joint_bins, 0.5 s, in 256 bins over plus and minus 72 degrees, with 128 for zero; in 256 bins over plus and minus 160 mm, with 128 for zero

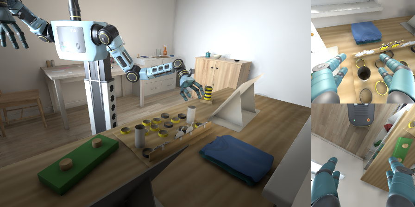R joints 130 1 -114 67 -45 88 146, 474 29 425, 0 0 -100, 0 100 0, 112, tips 19 -66 131, 19 66 131, -19 66 131, -19 -66 131. L joints -21 17 98 90 58 -73 43, 81 762 171, 57 54 -62, 69 -72 0, 74, tips 19 44 131, 19 -46 131, -19 -46 131, -19 46 131. Torso joints 741. Base. Camera 959 823 478, -88 -28 -39, -32 95 3

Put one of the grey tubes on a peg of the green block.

128 128 128 128 128 128 128 255 128 128 128 128 128 128 128 128 128 128 128 128 129 126 127 126 129 130 124 121 128 122 127 128 135 127 128 135 127 128 121 127 128 128 128 128
